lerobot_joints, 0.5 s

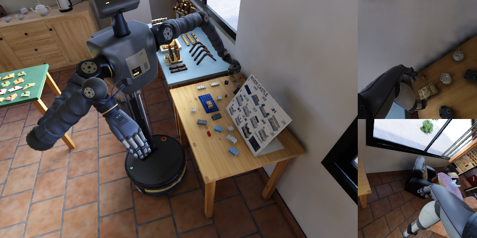R joints 63 68 -30 123 72 -98 43, 470 -317 499, 0 0 -100, 100 0 0, 96, tips 15 -12 123, 21 106 124, 4 106 125, -13 107 122, -28 104 102. L joints 18 88 -90 65 -14 -9 159, 235 772 72, 0 0 -100, -51 -86 0, 57, tips 15 -11 125, 23 -83 125, 7 -82 125, -10 -40 66, -21 -40 59. Torso joints 785. Base. Camera 911 -512 1075, -50 47 -73, 74 66 -8
{"right_j1.pos": 62.6, "right_j2.pos": 67.8, "right_j3.pos": -30.3, "right_j4.pos": 123.3, "right_j5.pos": 71.7, "right_j6.pos": -98.4, "right_j7.pos": 42.5, "right_grip.pos": 100, "right_thumb_x.pos": 14.9, "right_thumb_y.pos": -12.0, "right_thumb_z.pos": 123.1, "right_index_x.pos": 21.1, "right_index_y.pos": 105.7, "right_index_z.pos": 124.2, "right_middle_x.pos": 3.9, "right_middle_y.pos": 106.3, "right_middle_z.pos": 125.3, "right_ring_x.pos": -12.5, "right_ring_y.pos": 106.7, "right_ring_z.pos": 121.6, "right_little_x.pos": -28.1, "right_little_y.pos": 104.4, "right_little_z.pos": 102.2, "left_j1.pos": 18.3, "left_j2.pos": 87.5, "left_j3.pos": -89.9, "left_j4.pos": 65.3, "left_j5.pos": -14.1, "left_j6.pos": -9.1, "left_j7.pos": 158.9, "left_grip.pos": 59, "left_thumb_x.pos": 15.2, "left_thumb_y.pos": -10.8, "left_thumb_z.pos": 124.7, "left_index_x.pos": 23.4, "left_index_y.pos": -82.6, "left_index_z.pos": 125.4, "left_middle_x.pos": 6.6, "left_middle_y.pos": -82.5, "left_middle_z.pos": 125.0, "left_ring_x.pos": -10.1, "left_ring_y.pos": -40.0, "left_ring_z.pos": 65.9, "left_little_x.pos": -21.1, "left_little_y.pos": -39.5, "left_little_z.pos": 59.0, "t1.pos": 784.9, "forward.pos": 0.0, "left.pos": 0.0, "turn_left.pos": 0.0}

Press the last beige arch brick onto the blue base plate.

{"right_j1.pos": 62.7, "right_j2.pos": 67.7, "right_j3.pos": -30.4, "right_j4.pos": 123.3, "right_j5.pos": 71.6, "right_j6.pos": -98.5, "right_j7.pos": 42.5, "right_grip.pos": 100, "right_thumb_x.pos": 14.9, "right_thumb_y.pos": -12.0, "right_thumb_z.pos": 123.1, "right_index_x.pos": 21.1, "right_index_y.pos": 105.6, "right_index_z.pos": 124.3, "right_middle_x.pos": 3.9, "right_middle_y.pos": 106.3, "right_middle_z.pos": 125.3, "right_ring_x.pos": -12.6, "right_ring_y.pos": 106.7, "right_ring_z.pos": 121.6, "right_little_x.pos": -28.1, "right_little_y.pos": 104.3, "right_little_z.pos": 102.2, "left_j1.pos": 16.8, "left_j2.pos": 84.8, "left_j3.pos": -88.9, "left_j4.pos": 62.2, "left_j5.pos": -17.4, "left_j6.pos": -9.2, "left_j7.pos": 162.3, "left_grip.pos": 54, "left_thumb_x.pos": 15.2, "left_thumb_y.pos": -14.8, "left_thumb_z.pos": 124.7, "left_index_x.pos": 23.4, "left_index_y.pos": -78.6, "left_index_z.pos": 125.4, "left_middle_x.pos": 6.6, "left_middle_y.pos": -78.5, "left_middle_z.pos": 125.0, "left_ring_x.pos": -10.2, "left_ring_y.pos": -40.2, "left_ring_z.pos": 65.6, "left_little_x.pos": -20.8, "left_little_y.pos": -39.6, "left_little_z.pos": 59.1, "t1.pos": 784.7, "forward.pos": 0.0, "left.pos": 0.0, "turn_left.pos": 0.0}
